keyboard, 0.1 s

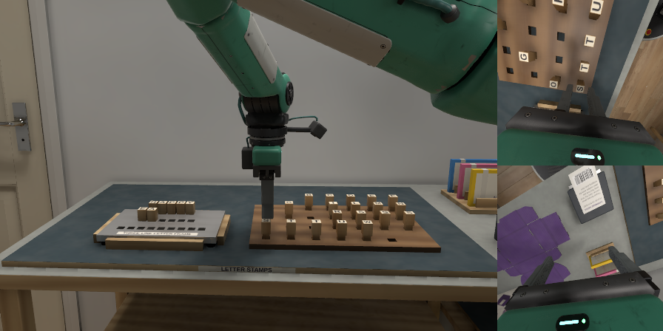R 619 74 780, 0 100 0, -95 0 30, 110. L 34 241 717, 1 100 1, -6 1 -100, 29. Base. Camera 320, 0 22 98, 100 1 0

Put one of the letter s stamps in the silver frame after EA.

L> f4
